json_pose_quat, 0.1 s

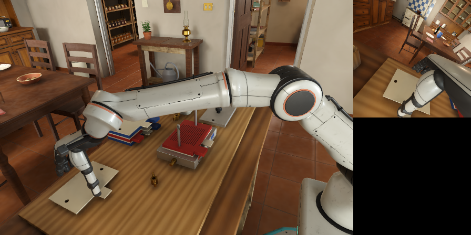R 810 346 69, 4 13 -99, 100 -8 3, 136, tips 21 -14 176, 29 146 178, 5 147 178, -18 148 173, -39 145 146. Base. Camera 302 627 566, 41 -75 -52, -89 -46 -5
{"arm": {"position": [0.810, 0.346, 0.069], "rotation": [0.032, -0.734, -0.676, -0.058], "gripper": 0.136, "thumb": [0.021, -0.014, 0.176], "index": [0.029, 0.146, 0.178], "middle": [0.005, 0.147, 0.178], "ring": [-0.018, 0.148, 0.173], "little": [-0.039, 0.145, 0.146]}, "base": [0.000, 0.000, 0.000]}

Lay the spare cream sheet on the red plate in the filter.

{"arm": {"position": [0.811, 0.356, 0.068], "rotation": [0.033, -0.733, -0.677, -0.062], "index": [0.029, 0.147, 0.177], "middle": [0.006, 0.147, 0.178]}}
